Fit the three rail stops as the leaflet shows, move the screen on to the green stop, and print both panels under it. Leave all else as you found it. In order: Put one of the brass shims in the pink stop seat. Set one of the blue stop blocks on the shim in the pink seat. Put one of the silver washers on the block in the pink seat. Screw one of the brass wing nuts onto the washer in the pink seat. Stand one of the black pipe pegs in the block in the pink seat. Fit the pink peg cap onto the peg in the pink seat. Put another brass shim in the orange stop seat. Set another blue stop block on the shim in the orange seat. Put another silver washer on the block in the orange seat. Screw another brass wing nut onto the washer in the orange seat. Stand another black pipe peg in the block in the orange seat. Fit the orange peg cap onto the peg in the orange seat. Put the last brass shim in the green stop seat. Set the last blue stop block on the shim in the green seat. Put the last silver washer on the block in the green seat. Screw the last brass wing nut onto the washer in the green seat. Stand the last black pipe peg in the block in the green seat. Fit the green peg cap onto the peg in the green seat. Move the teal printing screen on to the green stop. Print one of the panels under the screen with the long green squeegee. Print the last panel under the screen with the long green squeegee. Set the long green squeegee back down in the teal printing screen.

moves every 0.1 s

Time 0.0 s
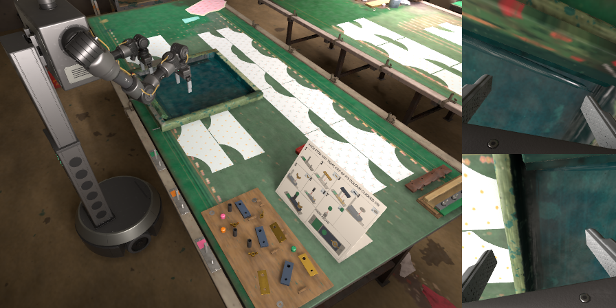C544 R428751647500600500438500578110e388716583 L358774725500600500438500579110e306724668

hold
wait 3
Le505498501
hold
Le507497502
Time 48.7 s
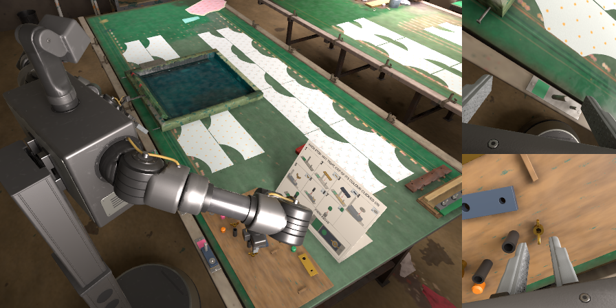C544 R514783412499600500523500403026e529671368 L381756562548585524570480432110e298657548

R500510500
hold
hold
R499501500500501500497
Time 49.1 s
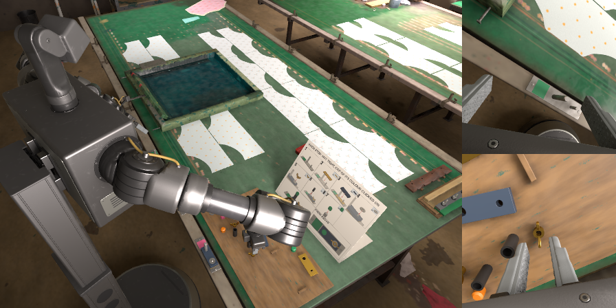C544 R514784412500600500521500402026e528673369 L381756562548585524570479432110e298657548

R500509500500505500500
R500517500500509500500
R500523500500508500500
R500524501
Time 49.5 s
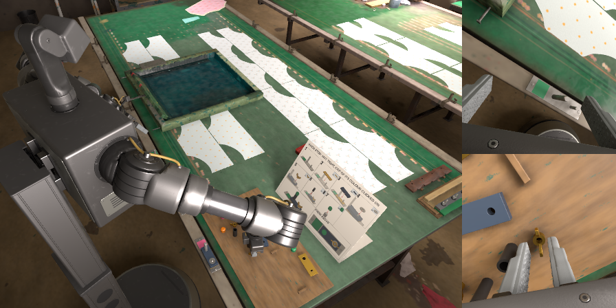C544 R514792412500600499512500401023e526677370 L381756562548585524570479432110e298657548

R500520500
R500513501
R500506500
R500502500501500499477
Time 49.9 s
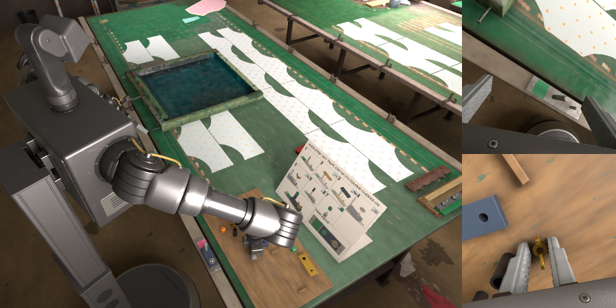C544 R514796413500600500512500401023e525681372 L381756562548585524570479432110e298657548

hold
R500500500500500500500
hold
R500499500
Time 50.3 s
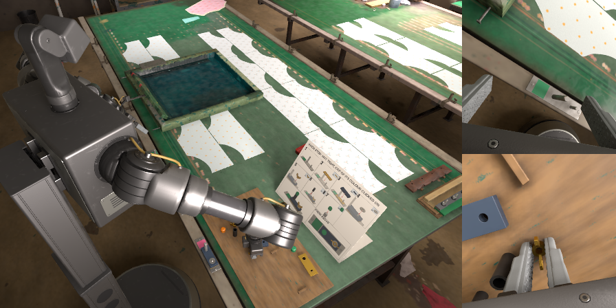C544 R514796413500600500512500401016e525681372 L381756562548585524570479432110e298657548

R500494500
R500486499500498500500
R500470500500492500500
R497457500500484500500e512471492
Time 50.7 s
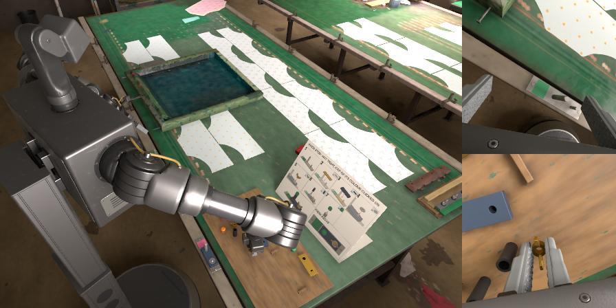C544 R514788413500600500519500402016e526677370 L381756562548585524570479432110e298657548

R483453496500471500500e511470492
R466458491500458500500e508475496
R451474487499451500500e503491501
R442490485499448500500e499506508
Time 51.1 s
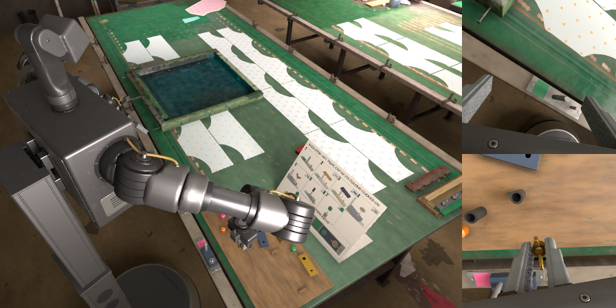C544 R500774409501600500570499429016e530667367 L381756562548585524570479432110e298657548

R438500484499448501500e495517515
R440505485500450501500e492523520
R449516487500457501500e489529518
R463527491500467500500e487531512
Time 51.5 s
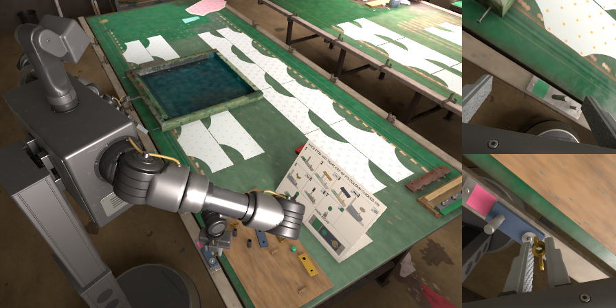C544 R477778404500600500599500486016e527677374 L381757562548585524570479432110e298657548

R481526495500480500500e489523505
R493520497500490500500e493513500
R500510499
hold
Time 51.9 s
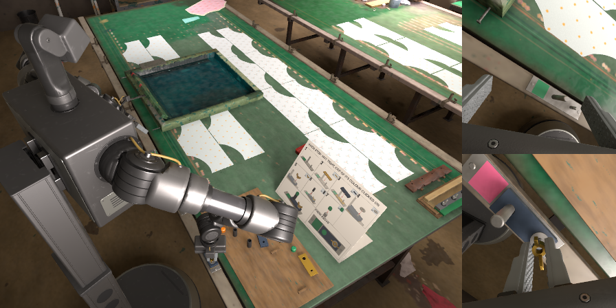C544 R474785403500600500600500500016e523683376 L381756562548585524570480432110e298657548

hold
R500499501500500500500
hold
R500500500
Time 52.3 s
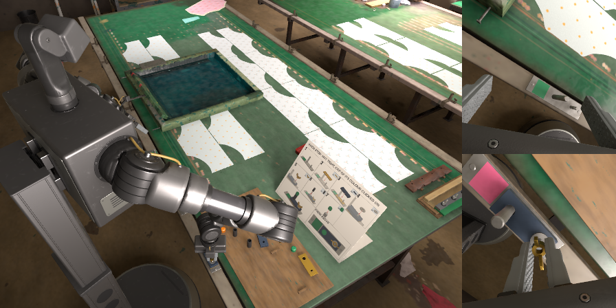C544 R474785403500600500600500500016e524683376 L381756562548585524570479432110e298657548

R500501500
R500503500
R500504501
R500504500
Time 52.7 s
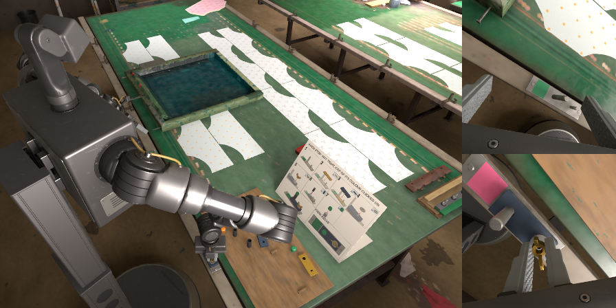C544 R474786403500600500600500500016e523684376 L381756562548585524570479432110e298657548

R500504500
R500503500
R500502500
hold
hold
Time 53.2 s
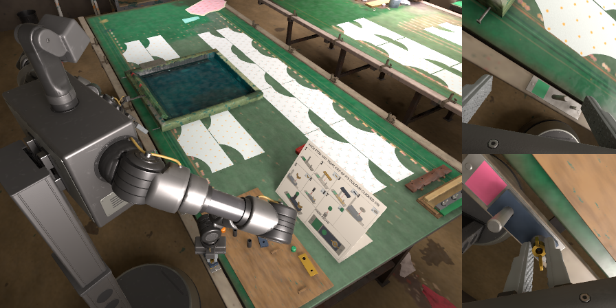C544 R474787403500600500600500500016e523684376 L381756562548585524570479432110e298657548

R500501500501520500500
R500501500501540500500
R500501500500550500500
R500501500500551500500e497505493
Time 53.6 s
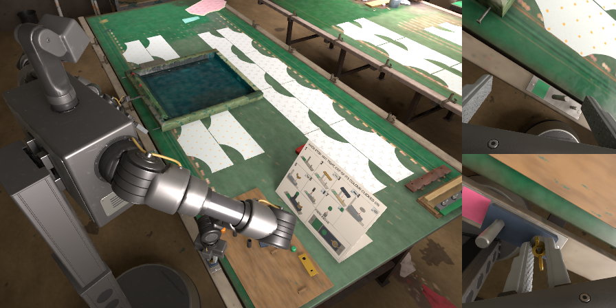C544 R474787403500600500590500457016e522686372 L381756562548585524570479432110e298657548

R500501500500551500500
R500501500500552501500
R499501500500552501500
R499501500500552500500e497505493
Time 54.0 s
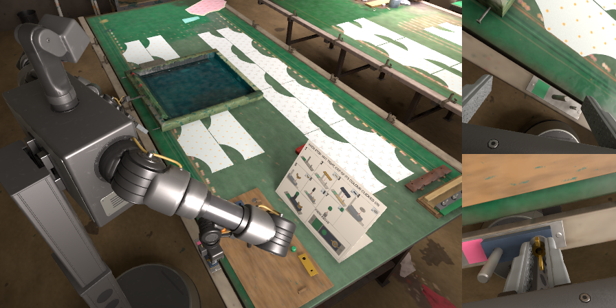C544 R474787403500600500540500408016e521688369 L381756562548585524570479432110e298657548

R499501500500551500500
R499501500500552500500
R499501500500551500500
R499501500500551500500e497504494
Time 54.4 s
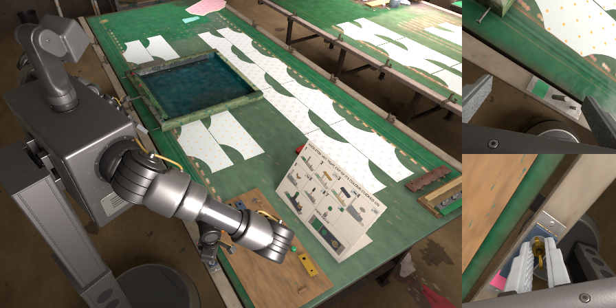C544 R474787403500600500470500405016e519690366 L381756562548585524570479432110e298657548

R499501501500551500500
R499501501500552500500
R499501501501552500500
R499501501501549500500
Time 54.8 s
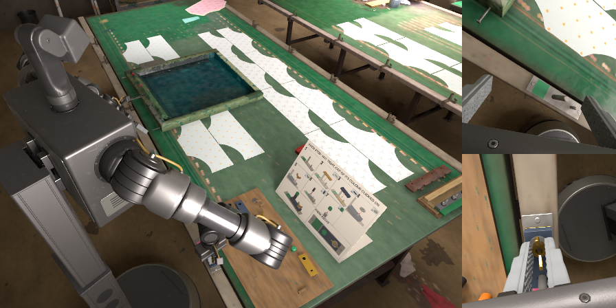C544 R474787402500600500415500448016e517691363 L381756562548585524570479432110e298657548

R499500501501532500500
R499498501
Re502498503
hold
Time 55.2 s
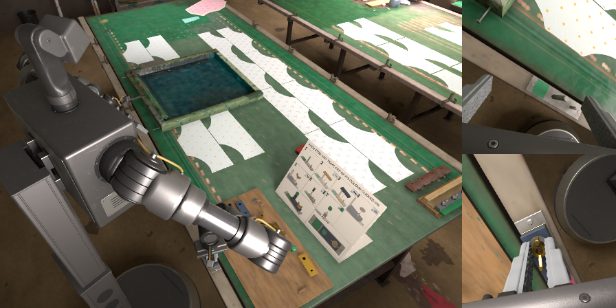C544 R474787402500600500404500474016e517692362 L381756562548585524570480432110e298657548

hold
hold
R499500500500500500500
hold
hold
hold
R500500500
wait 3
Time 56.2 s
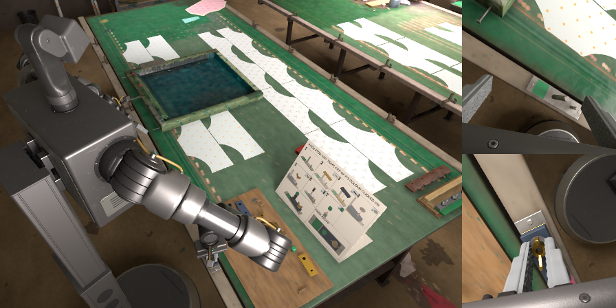C544 R474787402500600500404500474016e517692362 L381756562548585524570479432110e298657548

R500500500500500500511
R500499501
R499498501
hold
R500499500500500500513
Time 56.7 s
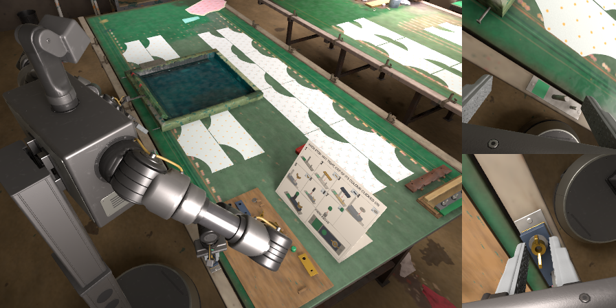C544 R474787403500600500404500474027e517692363 L381756562548585524570479432110e298657548

R503496501
R506493504
R505494510
R503498514
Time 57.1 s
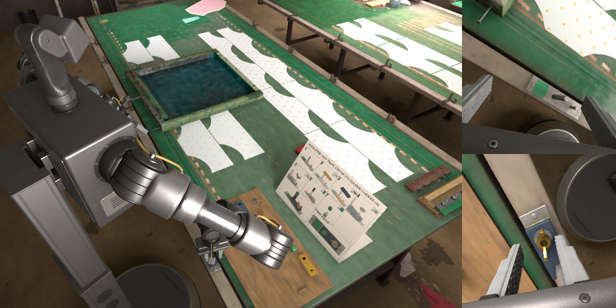C544 R476785404500600500404501474040e518691364 L381756562548585524570480432110e298657548

R504500516
R507500513
R511500509
R514500503
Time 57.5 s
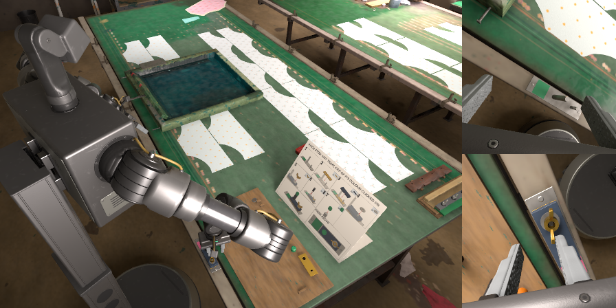C544 R478785410500600500404500473041e519691368 L381756563548585524570479432110e298657548

R516500497
R515500492
R513501487
R509501484
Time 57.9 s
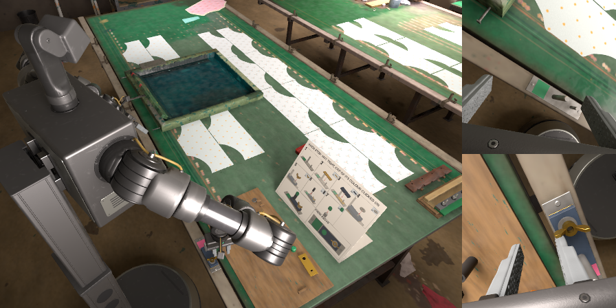C544 R484785408500600500404500474040e520688363 L381756562548585524570479432110e298657548

R503500481
R498500481500500500500
R494500483
R490501487
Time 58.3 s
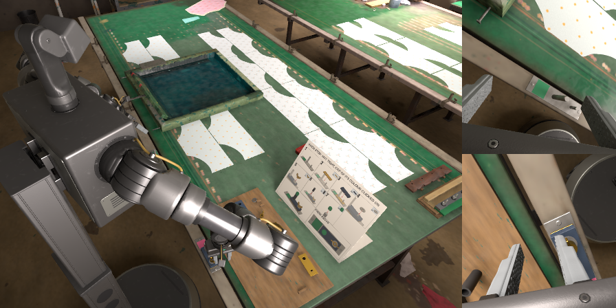C544 R483785401500600500403500474040e519686357 L381756562548585524570479432110e298657548

R487500493
R484500498
R484500505
R485500509e499508518
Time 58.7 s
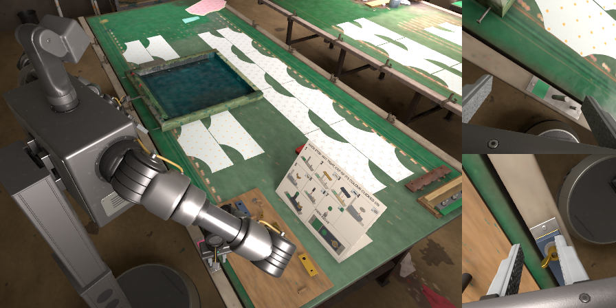C544 R478785400501600500403501474039e518689357 L381756562548585524570480432110e298657548

R489500515
R494500518
R499500520
R504500518
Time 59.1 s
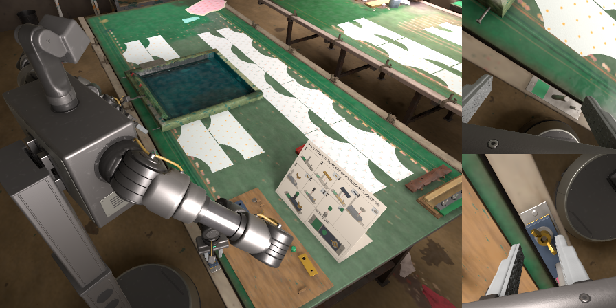C544 R476785406500600500403500474040e518691366 L381756562548585524570479432110e298657548

R509500513
R512500509
R514500503
R516500498
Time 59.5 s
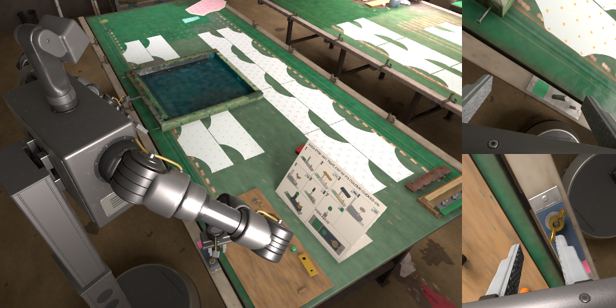C544 R480785410500600500403500474040e519690367 L381756562548585524570479432110e298657548

R515500492
R512500487
R507500483
R503500481
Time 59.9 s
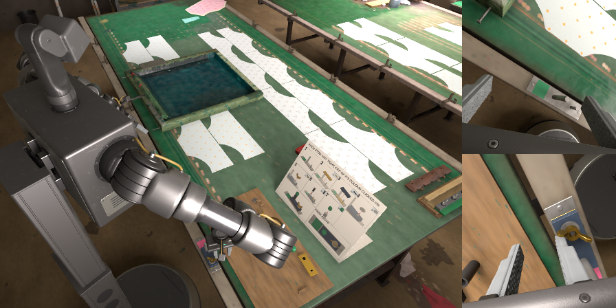C544 R484785406500600500403500474040e520687361 L381757563548585524570479432110e298657548

R498500481
R494501483
R489501489
R486500494
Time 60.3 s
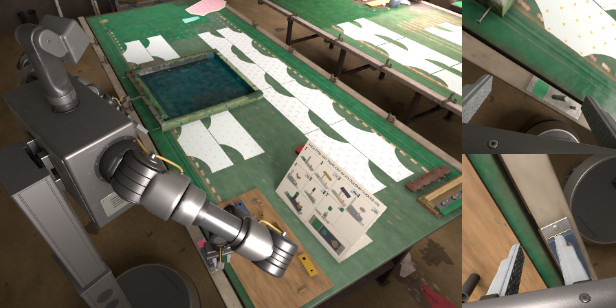C544 R483786400501600500403501474039e519687356 L381756562548585524570479432110e298657548

R484500500
R485500503
R490500503
hold
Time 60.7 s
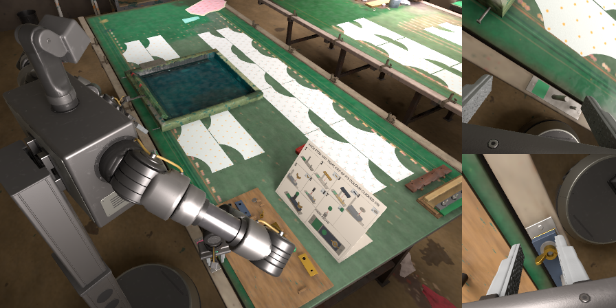C544 R477786400501600500403501474040e518689358 L381756562548585524570479432110e298657548

hold
R499500502
R496500508
R493500514e501505519
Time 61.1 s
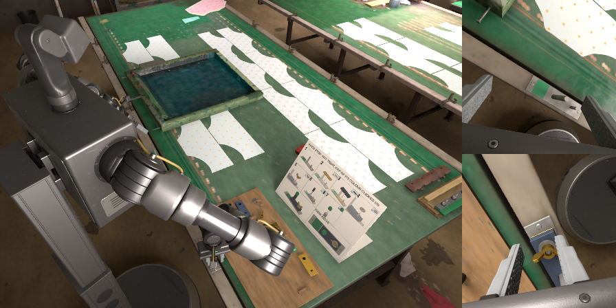C544 R477786401500600500404500474040e518690359 L381756562548585524570480432110e298657548

R495499519
R499499520
R504500517
R508500513
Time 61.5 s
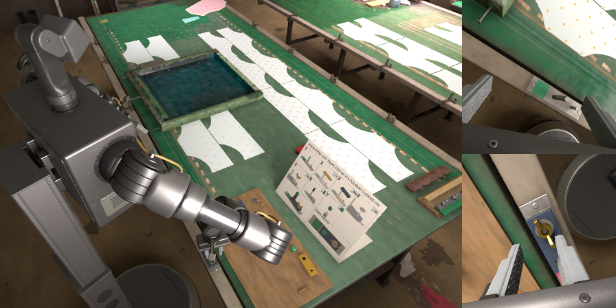C544 R476786408500600500404500474040e518691367 L381757563548585524570479432110e298657548

R512500508
R515500503
R516500497
R515500492
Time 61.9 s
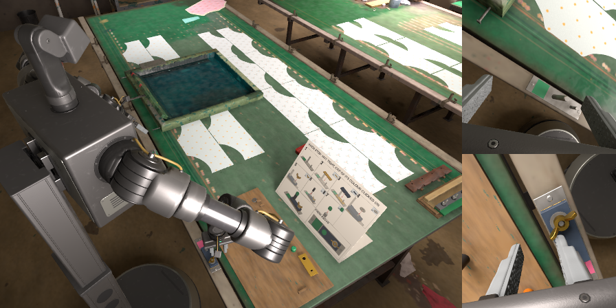C544 R481786410500600500403500474040e519690367 L381756562548585524570479432110e298657548

R512500487
R508501483
R503501481
R498500481
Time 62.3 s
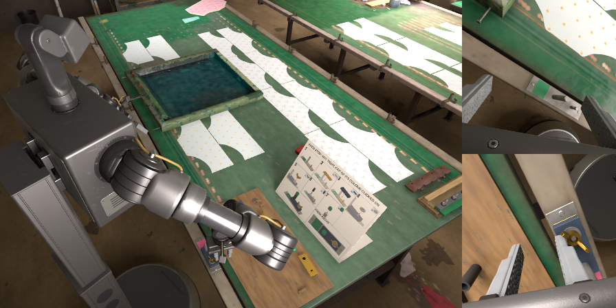C544 R484786404500600500403500474040e520687360 L381756562548585524570479432110e298657548

R493500484
R489500488
R486500494
R484500499
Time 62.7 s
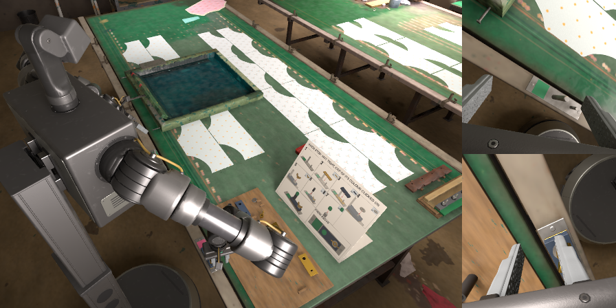C544 R481786399501600500403501474039e519687356 L381756562548585524570479432110e298657548

R484500505
R485500510
R490500515
R494500519
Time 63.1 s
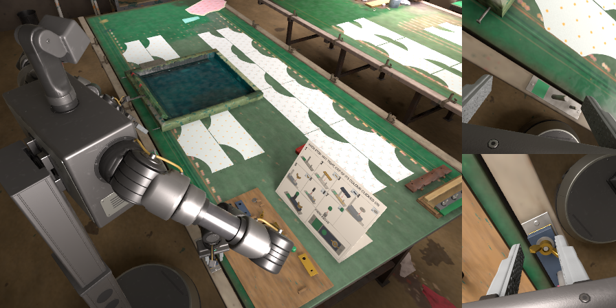C544 R476786402501600500404501474040e517691361 L381756562548585524570480432110e298657548

R500500520
R504500518e503499517
R510500513
R512500508
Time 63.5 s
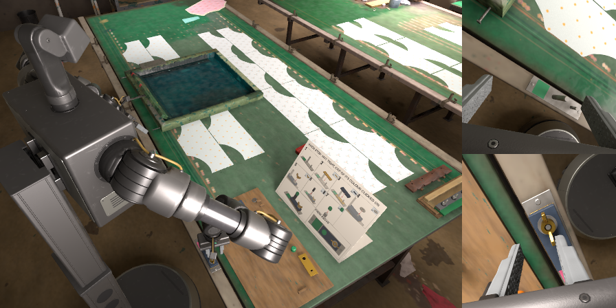C544 R477786409500600500403500474040e518691368 L381756562548585524570479432110e298657548

R515500502
R516500497
R514500491
R511499488500499500490
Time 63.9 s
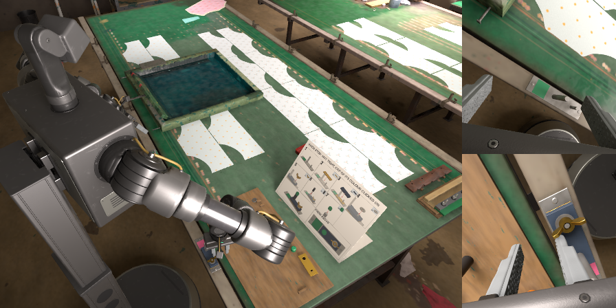C544 R483786409500600500403500474040e519689365 L381756562548585524570479432110e298657548

R504493489500492500500
R497488492500482500500
R491490495500469500500
R487496496500460500500
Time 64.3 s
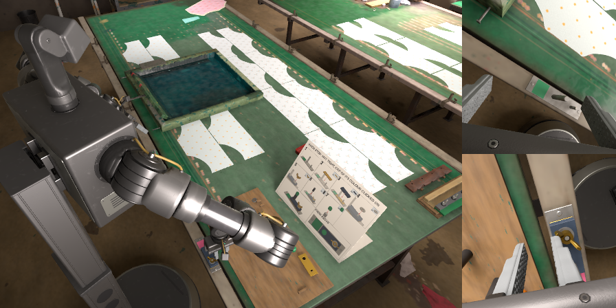C544 R482783405500600500412500452030e521686362 L381756562548585524570480432110e298657548

R486499497500456500500
R486500496500455500500e500502509
R486500495500456500500e500502510
R486500495500460500500e499503508
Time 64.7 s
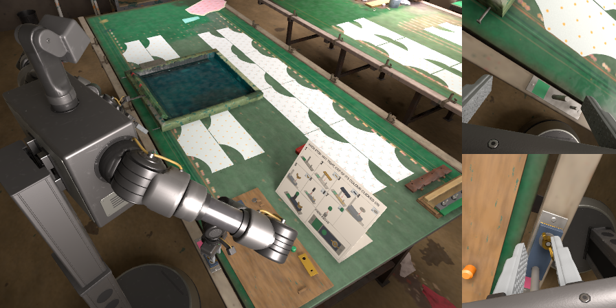C544 R476782404500600500458500409030e521687365 L381756562548585524570479432110e298657548

R490500497500475500500e499503505
hold
hold
R501500500500500500500
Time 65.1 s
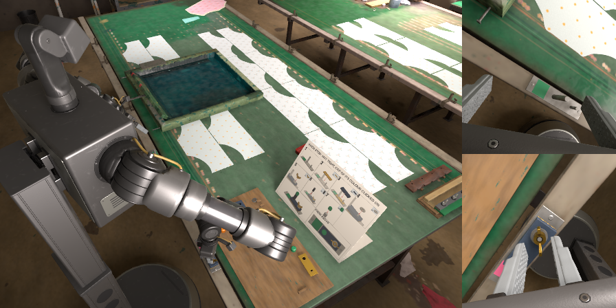C544 R474782403500600500479500402030e520688367 L381756562548585524570479432110e298657548

hold
R500500500
R500503500
R500508500
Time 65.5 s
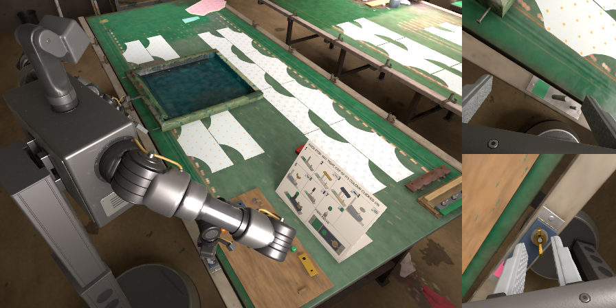C544 R474783403500600500479500402030e520688367 L381756562548585524570479432110e298657548

R500512499
R500513499
R500510499
R500505500
